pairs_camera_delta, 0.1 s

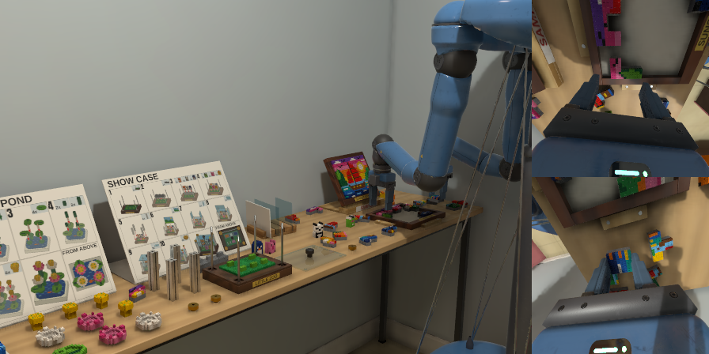R 674 71 2251, 0 98 21, -64 -16 75, 38. L 421 101 2101, 0 98 21, 54 18 -82, 72. Base. Camera 603, 0 -98 -21

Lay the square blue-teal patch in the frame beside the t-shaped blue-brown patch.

R: position x=-11 y=-15 z=-24 rotation rx=-0.1 ry=-1.0 rz=-0.5 grip=-10 | L: position x=-34 y=-8 z=-5 rotation rx=+0.1 ry=+19.6 rz=+4.2 | base forward=+0 left=+0 turn_left=+0.0
